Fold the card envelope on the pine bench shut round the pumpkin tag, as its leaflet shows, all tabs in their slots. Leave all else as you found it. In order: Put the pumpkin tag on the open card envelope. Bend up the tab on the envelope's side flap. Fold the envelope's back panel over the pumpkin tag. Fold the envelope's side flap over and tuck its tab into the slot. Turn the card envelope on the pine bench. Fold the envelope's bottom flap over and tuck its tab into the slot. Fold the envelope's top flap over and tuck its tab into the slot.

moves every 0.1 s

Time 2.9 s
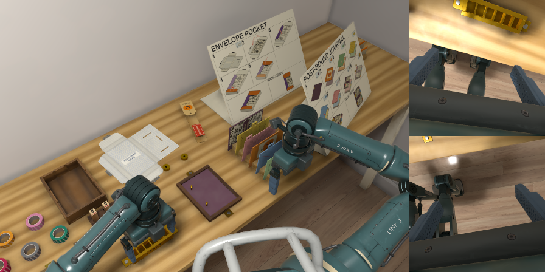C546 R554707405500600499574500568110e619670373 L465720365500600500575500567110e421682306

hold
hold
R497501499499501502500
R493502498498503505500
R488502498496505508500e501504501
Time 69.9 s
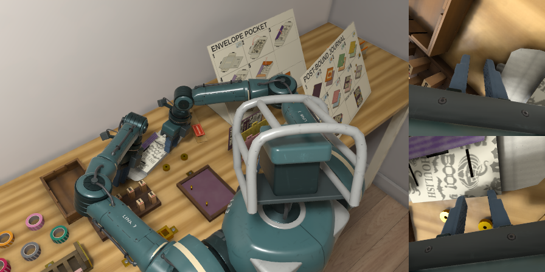C546 R469748471476597491551520584032e556686473 L429748433468588465545547576023e432688380

hold
L500501501
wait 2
L501500502498500501500
L502499503497500502500e508495508
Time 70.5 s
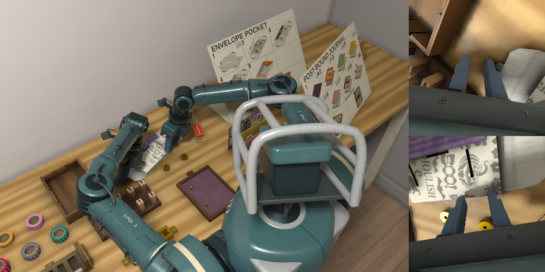C546 R469748471476597491551520584032e556686473 L430748433467587463544549575023e432688381

L503499504e508493508
L502498505e506495506
L503500506502500498500e502497501
L504501506506501496500
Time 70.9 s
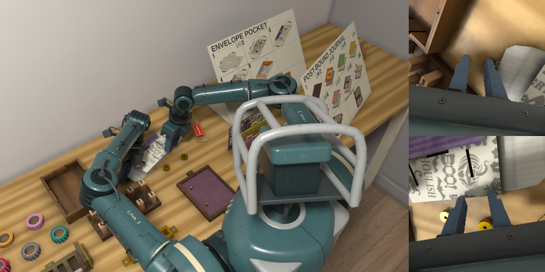C546 R469748471476597491551520584032e556686473 L431748435468588464545548576023e435685383

L503502505510501494500
L501502503512501492500
L498501499514501491500
L496499495515501490500
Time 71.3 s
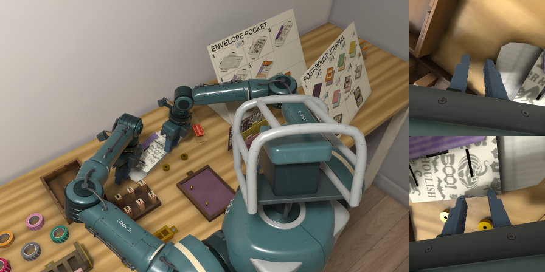C546 R469748471476597491551520584032e557686473 L431748435478596482550527582023e428685374

L496499495515502490500
L499501499515502490500
L501502503512501492500
L502503505508501494500
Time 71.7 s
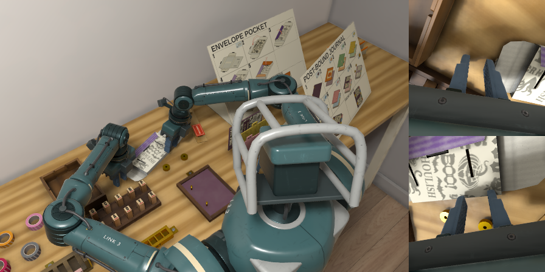C546 R469748471476597491551520584032e557686473 L430748435491600502554503584023e420687361

L503504506504500497500
L504505506
L503505506500500500500
L503506506
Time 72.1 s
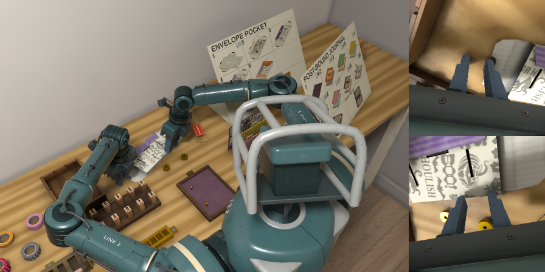C546 R469748471476597491551520584032e556686473 L432750437493600504554500584023e420689361

L503505505
L501504502
L500504501
L499503500
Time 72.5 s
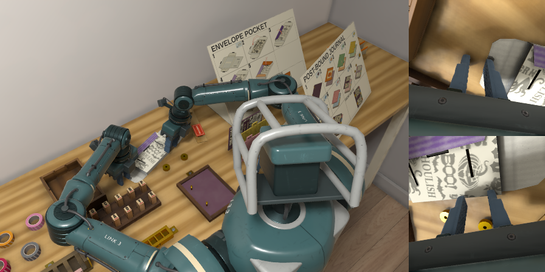C546 R469748471476597491551520584032e556686473 L432751438493600505555500584023e420689362

L498501497
L496498495
L495499493
L496500495
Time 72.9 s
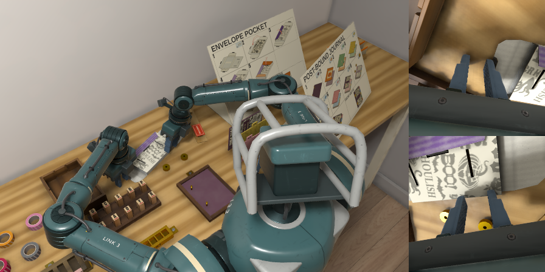C546 R469748471476597491551520584032e557686473 L431750436493600505555500584023e419689361

L497503497
L499504499
L502502503
L504498506
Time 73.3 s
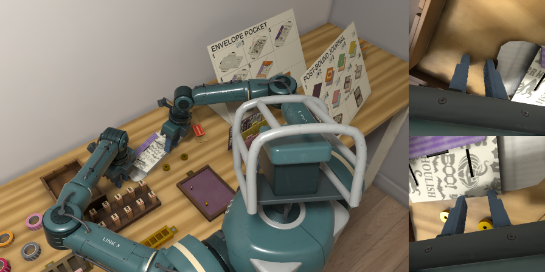C546 R469748471476597491551520584032e556686473 L431751436493600505555500584023e419690360

L504493507
L503489507
L505488508
L506489509
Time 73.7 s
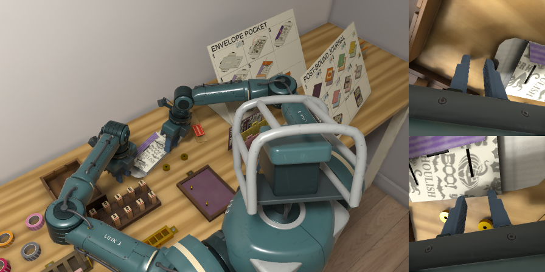C546 R469748471476597491551520584032e556686473 L432746438492600504554501584022e420688362

L507491511502500499500
L508495512505501497500
L508499513509501494500
L508501513513501491500
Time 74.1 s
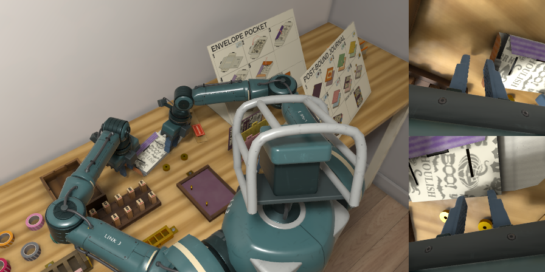C546 R469748471476597491551520584032e557686473 L436744443499599514555489583023e420688363

L507502513516502490500
L506503511516502490500
L505506510515501491500
L505508509515501490500
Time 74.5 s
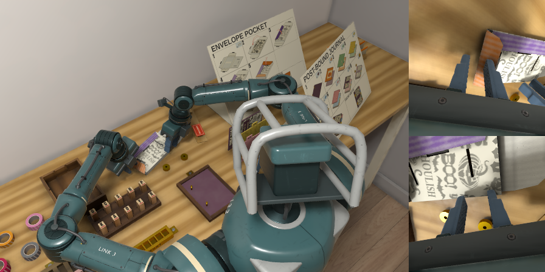C546 R469748471476597491551520584032e557686473 L439745448514592536553462576023e417695355

L503508507515502491500
L502506505513501492500
L501504503508501495500
L500502501
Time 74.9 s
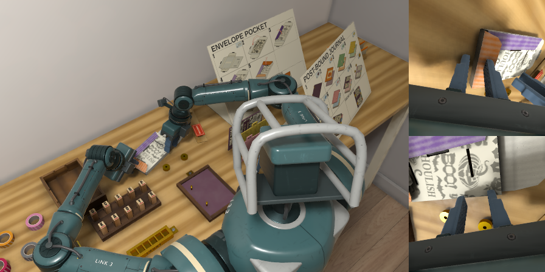C546 R469748471476597491551520584032e557686473 L440747450524583550550445567023e415702348

hold
hold
hold
hold
L501501501498499501500
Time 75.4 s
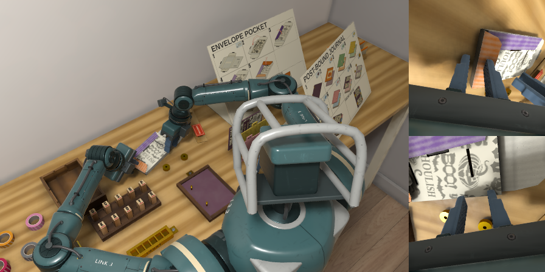C546 R469748471476597491551520584032e557686473 L440747449524583550550445567023e415702348

L502500502497499501500
L503500503497500502500
L503500504496500502500e502491509
L503500505496500502500e503490512
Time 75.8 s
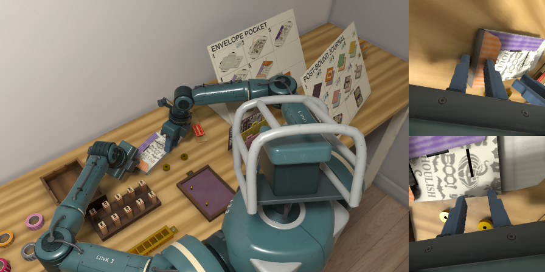C546 R469748471476597491550520584032e556686473 L441747450521586546551450570023e415699351

L503499506497499502500e503494510
L502499504498499502500e502497506
L501500502499500501500e501499503
Le500500500
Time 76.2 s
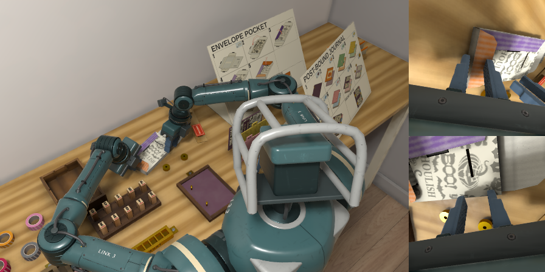C546 R469748471476597491551520584032e556686473 L442746452519588543552454572023e416697354

hold
L499501500
hold
hold
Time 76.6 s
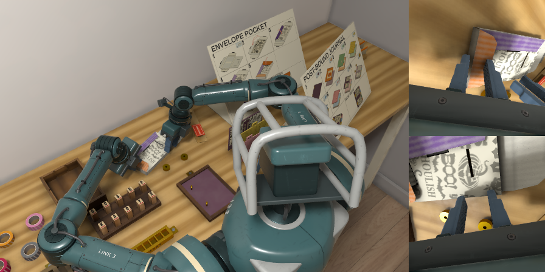C546 R469748471476597491551520584032e557686473 L442746452519588543552454572023e416697354

hold
hold
L499502499
L499503499498500500500
L499504500496500502500
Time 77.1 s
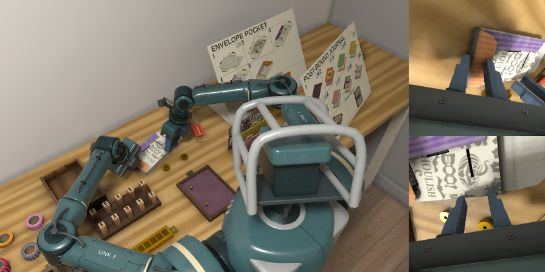C546 R469748471476597491551520584032e557686473 L441747451519588543552454572023e416698354

L500504501495500503500
L500503502495499504500
L500503502494499504500
L500504502494499503500
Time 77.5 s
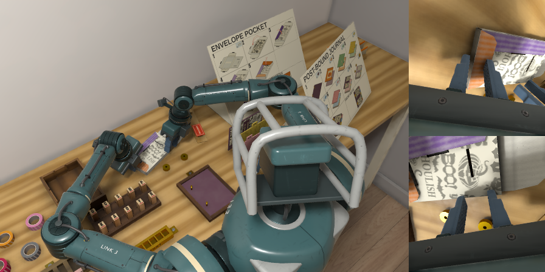C546 R469748471476597491551520584032e557686473 L441747452514592536553463576023e418696358

L500504502496500502500
hold
hold
R500504499 L499501499503500499500
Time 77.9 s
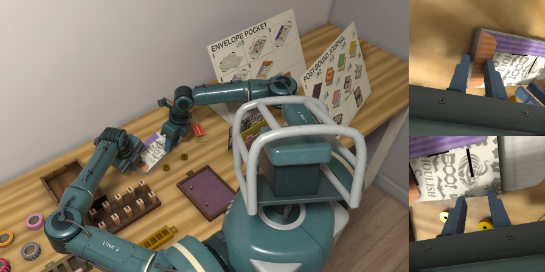C546 R469748471476597491551520584032e557686473 L442748452512594533554466577023e419695360

R500502500 L498499497504500498500
R500499500 L498493497501500499500
R500496500e501496500 L500487499497500502500
R500492500e499491499 L501489501496500503500
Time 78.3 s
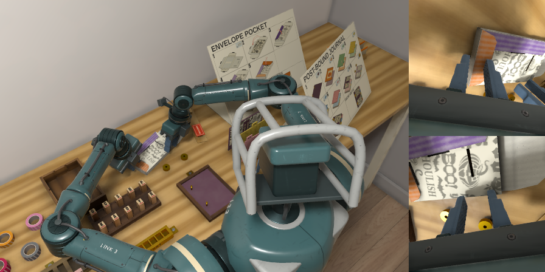C546 R469747471476597491551521584032e557686473 L441745451513593534554465577023e418694359

R500490501501500500500e500492499 L501496501
R500494508504501497500 L501500501498499501500
R500497516508502495500 L501499502498499501500
R500500522511502493500 L501499502498500501500
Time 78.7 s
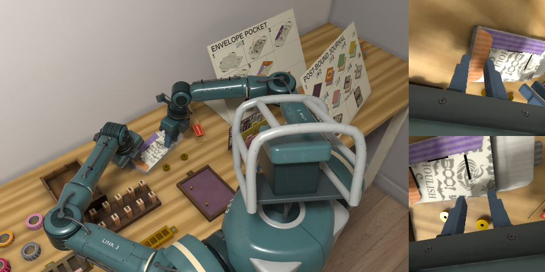C546 R469744474480598497552514584032e555683471 L442743451510595531554469578023e419692361

R500501526513502492500 L501499501498500502500
R500501527514503492500 L502499501498500502500
R500500527514503492500 L502499501498500501500
R500500527514503491500 L501500501497500501500
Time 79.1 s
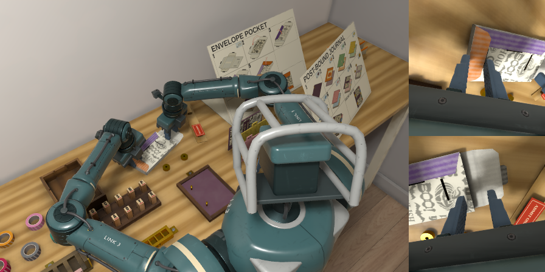C546 R469745486493598517556490583032e547680468 L442743452508596528554472579023e420691363

R500501526514503491500 L501500501497500501500
R500501526514502492500 L502500502498500501500
R500501526513502492500 L501501501498499502500
R499502524513502492500 L501501501
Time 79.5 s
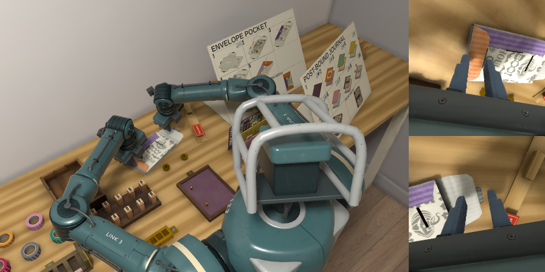C546 R470745497507593536556466576032e539681463 L443743452506597524555477581023e422690366

R499503521512502493500e480504487 L501502501498500501500
R499503518510502494500 L501503501
R499503514508502495500 L501503501499500501500
R499506509506501497500 L501503500
